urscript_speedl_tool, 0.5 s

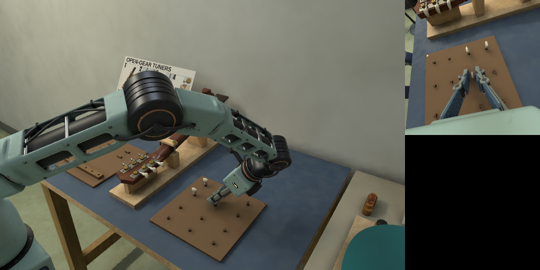R 28 638 740, -49 79 37, 59 0 80, 17. Base. Camera 672, -1 50 87, 100 2 0

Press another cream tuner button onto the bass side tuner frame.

speedl(in_tool([0.000, 0.000, 0.000, 0.00, 0.00, 0.00]), a=5)
rq_move(254)
set_base([0.000, 0.000, 0.000])
